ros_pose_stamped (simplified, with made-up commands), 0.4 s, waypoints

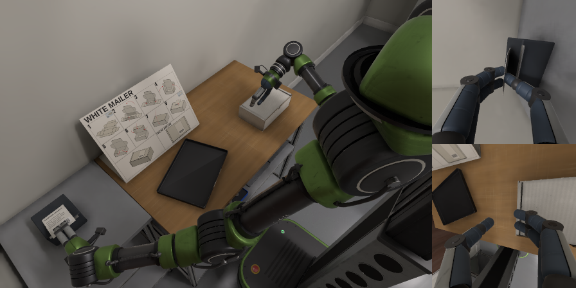R 512 -202 151, 22 38 -90, 10 -93 -37, 34, tips 0 -26 145, 12 25 147, -12 25 147. L 638 621 112, 98 1 -21, -21 0 -98, 0, tips 0 7 144, 12 -5 146, -12 -6 146. Base. Camera 92 534 929, 40 -46 -79, -75 -66 1
right_pose: {position: {x: 0.5120, y: -0.2020, z: 0.1513}, orientation: {x: -0.974, y: -0.026, z: -0.118, w: 0.191}}
right_gripper: {position: 0.0342}
right_thumb: {thumb_x: 0.0000, thumb_y: -0.0262, thumb_z: 0.1454}
right_index: {index_x: 0.0115, index_y: 0.0249, index_z: 0.1468}
right_middle: {middle_x: -0.0115, middle_y: 0.0253, middle_z: 0.1466}
left_pose: {position: {x: 0.6385, y: 0.6210, z: 0.1117}, orientation: {x: -0.553, y: 0.548, z: -0.442, w: 0.445}}
left_gripper: {position: 0.0000}
left_thumb: {thumb_x: 0.0000, thumb_y: 0.0069, thumb_z: 0.1440}
left_index: {index_x: 0.0115, index_y: -0.0054, index_z: 0.1463}
left_middle: {middle_x: -0.0115, middle_y: -0.0059, middle_z: 0.1459}
base: {forward: 0.0000, left: 0.0000, turn_left: 0.000}

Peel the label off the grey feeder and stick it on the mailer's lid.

right_pose: {position: {x: 0.5114, y: -0.2018, z: 0.1517}, orientation: {x: -0.974, y: -0.028, z: -0.120, w: 0.189}}
right_gripper: {position: 0.0346}
right_thumb: {thumb_x: 0.0000, thumb_y: -0.0264, thumb_z: 0.1455}
right_index: {index_x: 0.0115, index_y: 0.0253, index_z: 0.1469}
right_middle: {middle_x: -0.0115, middle_y: 0.0243, middle_z: 0.1458}
left_pose: {position: {x: 0.5988, y: 0.5629, z: 0.1782}, orientation: {x: -0.553, y: 0.549, z: -0.444, w: 0.442}}
left_thumb: {thumb_x: 0.0000, thumb_y: -0.0029, thumb_z: 0.1391}
left_index: {index_x: 0.0115, index_y: 0.0031, index_z: 0.1421}
left_middle: {middle_x: -0.0115, middle_y: 0.0037, middle_z: 0.1415}
base: {forward: -0.0001, left: 0.0005, turn_left: 0.000}
